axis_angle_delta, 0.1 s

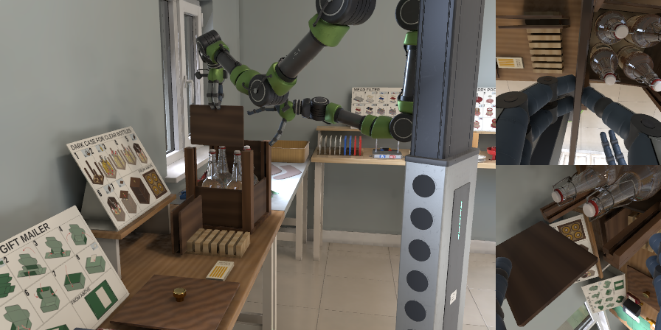R 599 -24 1169, 55 61 -56, -61 -17 -78, 126, tips 0 -75 145, 12 74 146, -12 74 146. L 699 120 1260, -4 8 -100, 41 -91 -9, 1, tips 0 10 145, 12 -9 146, -12 -9 146. Base. Camera -610 1333 1414, 67 -71 -21, -73 -69 -1

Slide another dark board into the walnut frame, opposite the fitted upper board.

right position: 0.0 0.0 0.0; rotation: -0.70 -0.39 0.60 0.1; thumb: 0.0 0.0 0.0; index: 0.0 0.0 0.0; middle: 0.0 0.0 0.0
left position: 0.0 -0.5 -0.5; rotation: 0.54 -0.15 -0.83 0.8; gripper: 0.0; thumb: 0.0 -2.7 -1.6; index: 0.0 2.4 -1.4; middle: 0.0 2.5 -1.3
base: 0.0 0.0 0.0
